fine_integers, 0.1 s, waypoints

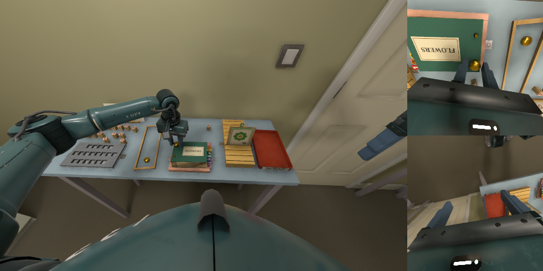R 293 -381 1147, 0 0 -100, 0 100 0, 110. L 489 142 924, -1 1 -100, 17 98 1, 31. Base. Head 3 46. Camera 110 4 1371, 70 3 -72, 5 -100 0
29282,-38123,114667,0,31410,7,11000,48900,14194,92431,-2746,-31186,-102,3110,0,0,0,501,8007

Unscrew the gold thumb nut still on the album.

29279,-38121,114674,8,31406,4,11000,48907,14217,92419,-10458,-29532,-160,3110,9,-37,-4,481,8004
